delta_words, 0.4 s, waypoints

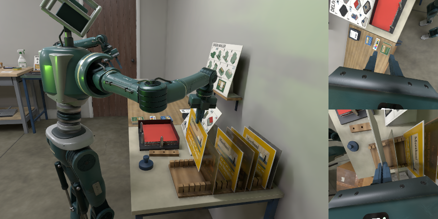R 167 355 846, -6 99 15, 99 3 16, 2. L -306 226 1395, 48 88 -4, -85 45 -29, 33. Base. Camera 651, 1 34 94, 100 -4 0

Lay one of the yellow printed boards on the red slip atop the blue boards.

R left 14 up 73 away 100 tipaway 24 cw 1 tipleft 4 close 2 L right 49 up 61 near 81 tipaway 6 cw 33 tipright 32 B500500500
